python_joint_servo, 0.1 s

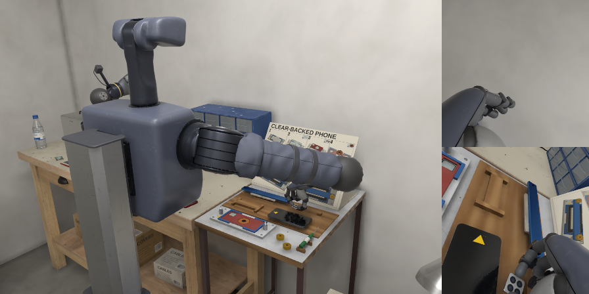R joints 68 44 -90 77 106 -44 -51, 575 -181 35, 0 -1 -100, 34 94 -1, 11, tips 18 28 107, 18 64 108, 6 45 67, -9 41 59, -22 41 54. L joints 33 19 53 134 62 -85 72, 434 406 526, 71 -68 17, -67 -73 -14, 96, tips 15 12 123, 21 -106 124, 4 -106 125, -13 -107 122, -28 -104 102. Torso joints 807. Base. Camera -552 -718 701, 74 59 -32, 61 -79 -4
right.servo_j([1.185, 0.759, -1.568, 1.347, 1.853, -0.775, -0.882])
right.gripper.move(0.011)
right.move_thumb(0.018, 0.028, 0.107)
right.move_index(0.018, 0.064, 0.108)
right.move_middle(0.006, 0.045, 0.067)
right.move_ring(-0.009, 0.041, 0.059)
right.move_little(-0.022, 0.041, 0.054)
left.servo_j([0.568, 0.335, 0.932, 2.335, 1.078, -1.485, 1.251])
left.gripper.move(0.096)
left.move_thumb(0.015, 0.012, 0.123)
left.move_index(0.021, -0.106, 0.124)
left.move_middle(0.004, -0.106, 0.125)
left.move_ring(-0.013, -0.107, 0.122)
left.move_little(-0.028, -0.104, 0.102)
torso.move(0.807)
base.move(0.000, 0.000, 0.000)

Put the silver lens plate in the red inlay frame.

right.servo_j([1.230, 0.787, -1.670, 1.517, 1.620, -0.624, -0.457])
right.gripper.move(0.000)
right.move_thumb(0.017, 0.031, 0.105)
right.move_index(0.019, 0.059, 0.106)
right.move_ring(-0.010, 0.042, 0.058)
right.move_little(-0.021, 0.041, 0.053)
